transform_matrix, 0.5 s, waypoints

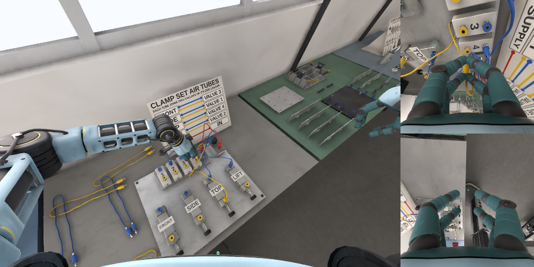R 444 -546 354, -8 12 -99, -83 -56 0, 25, tips 19 -20 131, 19 21 131, -19 20 131, -19 -21 131. L 478 31 151, 14 -35 -93, 93 37 0, 0, tips 19 4 133, 19 -7 134, -19 -10 133, -19 4 132. Base. Head -1 52. Camera 130 -3 733, 62 -1 -79, -1 -100 0
right matrix: 0.559 -0.825 -0.082 0.444 -0.817 -0.565 0.120 -0.546 -0.146 0.000 -0.989 0.354; gripper: 0.025; thumb: 0.019 -0.020 0.131; index: 0.019 0.021 0.131; middle: -0.019 0.020 0.131; ring: -0.019 -0.021 0.131
left matrix: -0.340 0.930 0.137 0.478 0.864 0.367 -0.346 0.031 -0.372 0.001 -0.928 0.151; gripper: 0.000; thumb: 0.019 0.004 0.133; index: 0.019 -0.007 0.134; middle: -0.019 -0.010 0.133; ring: -0.019 0.004 0.132
base: 0.000 0.000 0.000
head: -0.015 0.905

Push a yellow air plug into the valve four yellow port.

right matrix: 0.559 -0.825 -0.082 0.444 -0.817 -0.565 0.119 -0.546 -0.145 0.001 -0.989 0.353; ring: -0.019 -0.020 0.131
left matrix: -0.327 0.930 0.169 0.481 0.864 0.367 -0.345 0.033 -0.383 0.034 -0.923 0.119; thumb: 0.019 -0.005 0.128; index: 0.019 0.009 0.127; middle: -0.019 0.004 0.127; ring: -0.019 -0.008 0.127
